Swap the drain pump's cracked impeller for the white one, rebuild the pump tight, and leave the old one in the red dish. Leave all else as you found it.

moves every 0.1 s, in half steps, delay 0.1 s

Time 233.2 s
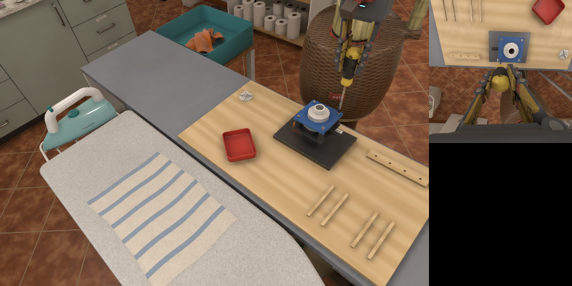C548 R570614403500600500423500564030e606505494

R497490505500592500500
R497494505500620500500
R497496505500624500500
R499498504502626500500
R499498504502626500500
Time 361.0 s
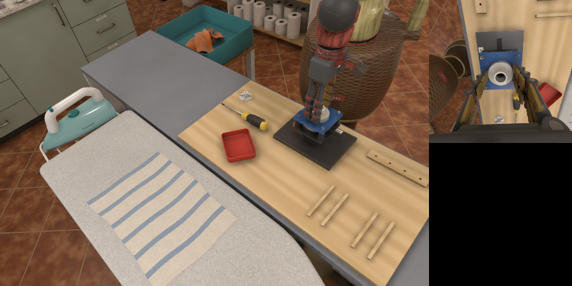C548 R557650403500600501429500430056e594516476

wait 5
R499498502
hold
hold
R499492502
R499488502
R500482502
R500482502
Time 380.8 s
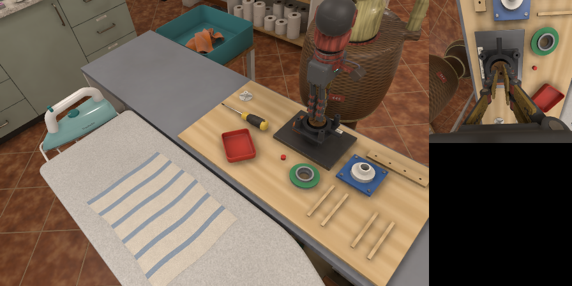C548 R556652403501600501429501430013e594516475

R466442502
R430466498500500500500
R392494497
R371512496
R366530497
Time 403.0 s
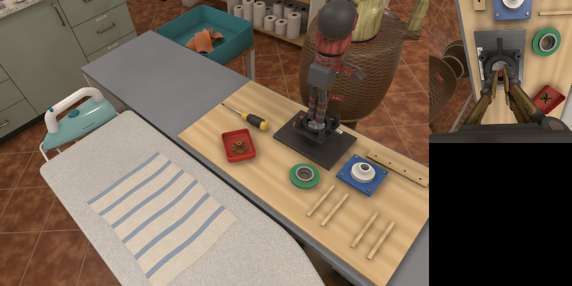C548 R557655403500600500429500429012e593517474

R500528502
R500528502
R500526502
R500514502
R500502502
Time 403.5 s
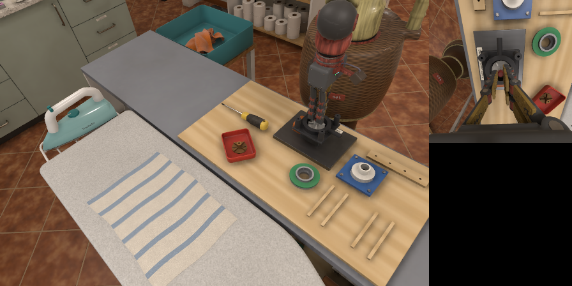C548 R557655403500600500429500429012e593518473

R500498502
R500494502
hold
hold
R500494502498500500516
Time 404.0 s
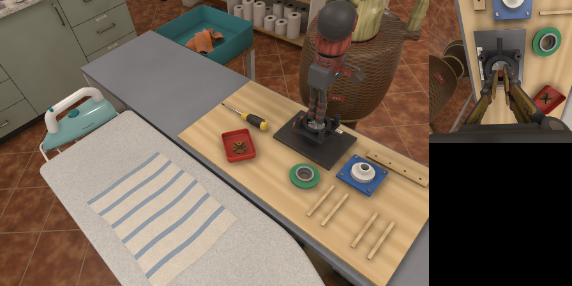C548 R557655403500600501429500429012e593517474

hold
hold
hold
hold
hold
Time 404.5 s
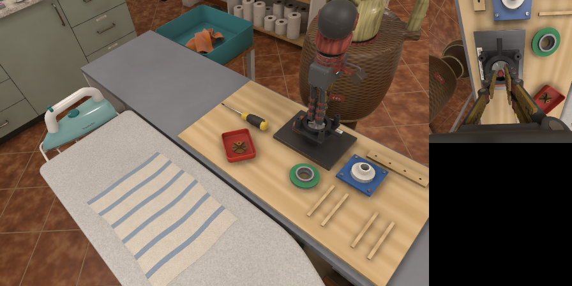C548 R557654403499600500429500429023e594517475

hold
hold
R499496502
R499482502
R498468500500500500536
R491454481
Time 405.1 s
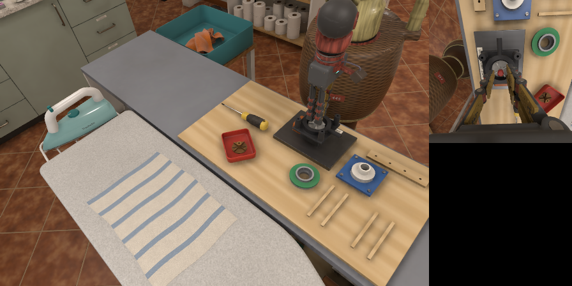C548 R557654403500600500429500429028e594517475

R481454457
R467472422500502498500
R457502399
R454540394
R458562403
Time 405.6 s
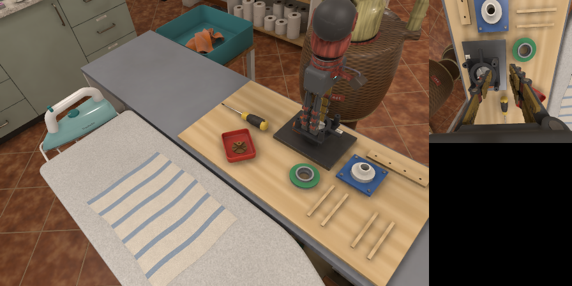C548 R550648386500600500429501430046e590519467

R466574420
R472568435
R482558461
R492542483
R500522498
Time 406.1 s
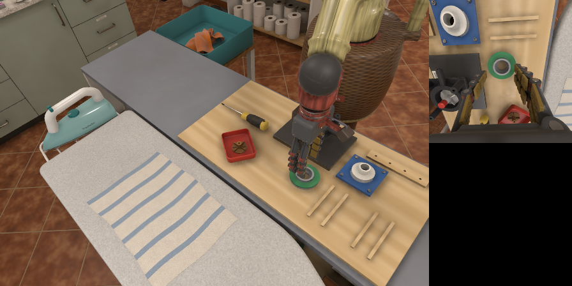C548 R543663369501600501429501430064e581535448

R500506502
hold
hold
hold
R500510500
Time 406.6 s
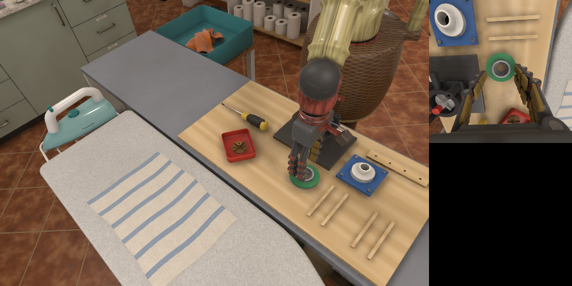C548 R543667369500600500429500430064e580536446

R500520498
R500528500
R500526500
R501516504
hold
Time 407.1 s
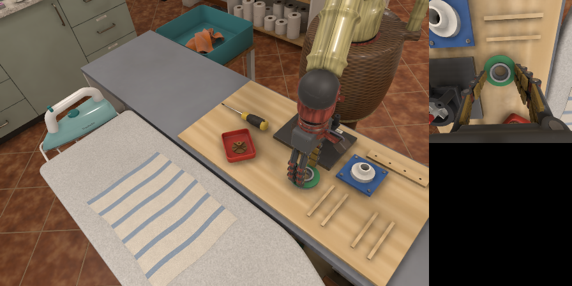C548 R543673368500600500429500430064e579539444

R499496502
R499496502500500500479
hold
hold
hold
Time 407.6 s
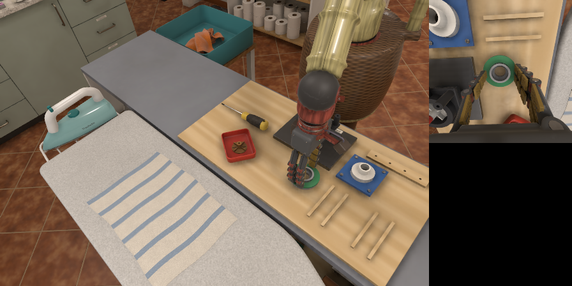C548 R542673368500600500429500430064e579540444

hold
hold
hold
hold
hold
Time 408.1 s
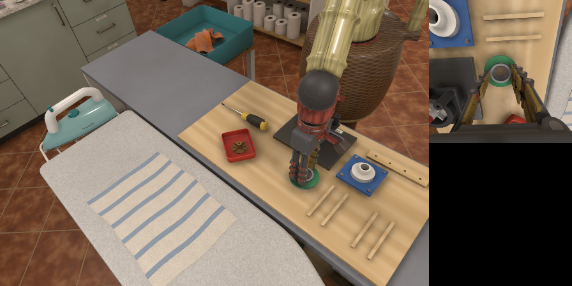C548 R542673368500600500429500430047e579540444

hold
R501476504
R502448508
R507410521
R516388541
R523376562
R532382581
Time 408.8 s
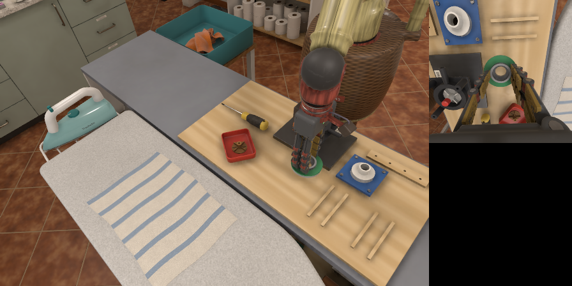C548 R544659372500600499429500430047e583531452

R539416604
R545456621
R544506617
R535538594
R519558555
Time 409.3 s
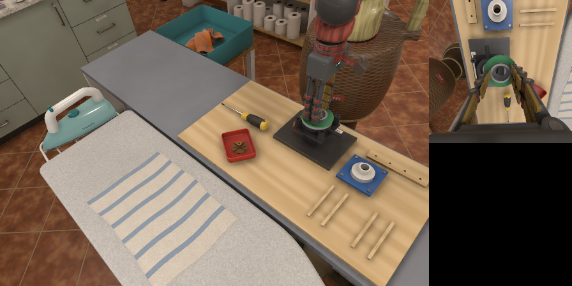C548 R553641394500600499429499430047e594515476

R507552521
R501530504
hold
hold
hold
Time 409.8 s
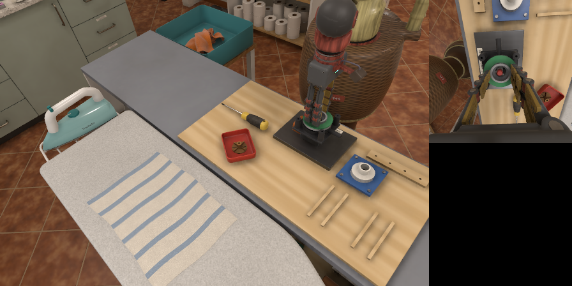C548 R556653403500600500429501430047e594516475

hold
hold
R498498500
R498496500
R498496500
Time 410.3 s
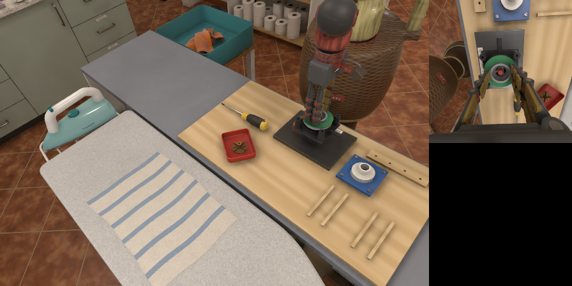C548 R557652403500600500429500430047e594516475

hold
hold
hold
R503498505495500495500
R503500505490500492500
R501504506
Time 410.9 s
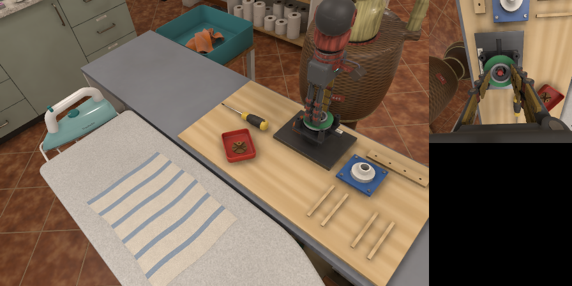C548 R557652403501600499429500430047e594516476

R499506504
R496504501
R494500499
R495498503
R498500509500500502500
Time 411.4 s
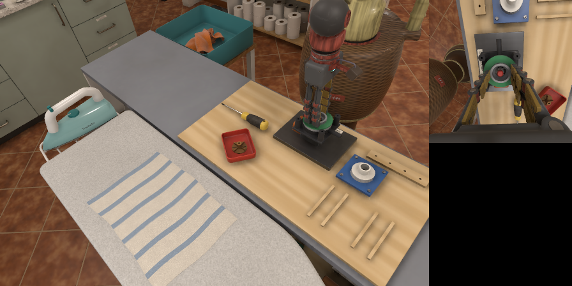C548 R556654403504600496429500430047e593517476

R499500506503500503500
R500500500505500505500
R501500498505500505500
R502500500505500505500
hold
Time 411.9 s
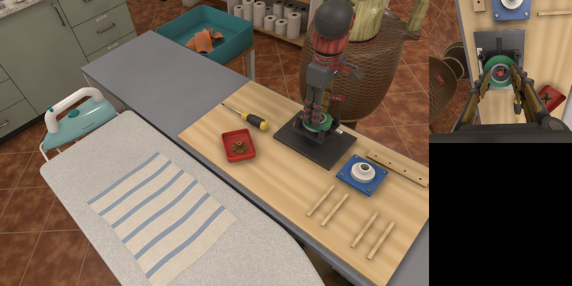C548 R556654403501600499429500430047e593517475

R500500502
hold
hold
R500496502
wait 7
R500496502500500500517
hold
hold
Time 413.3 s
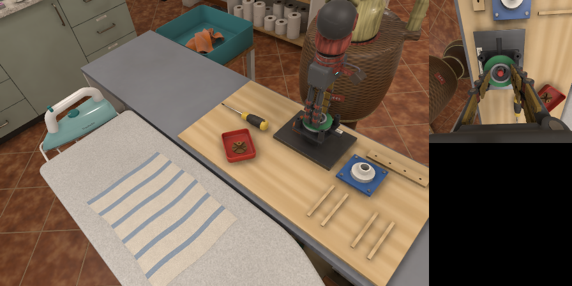C548 R557654403500600500429500430047e593517474

hold
hold
R499498504
hold
hold
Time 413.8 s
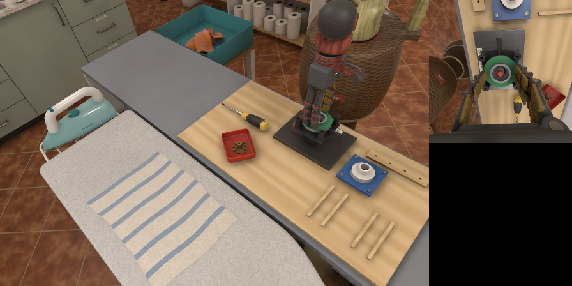C548 R557654403500600500429500430064e593517474

R500494502
R500482502
R503468497498498500510
R515454478
R534454453
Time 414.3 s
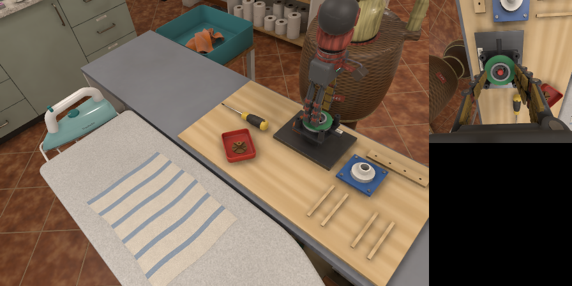C548 R557651403500600500429500429064e594516476

R553474421
R566504400
R571534394
R568550397
R562556409
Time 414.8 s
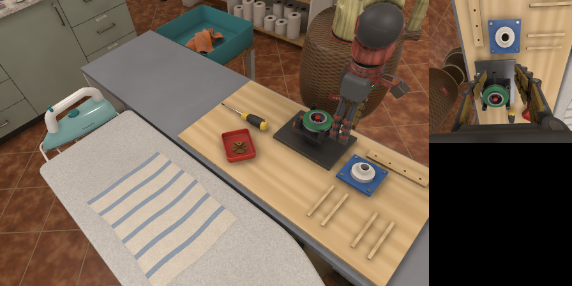C548 R571650381499600501429500429067e597519465

R554552423
R535546450498500499500
R515538478
R501522496
hold
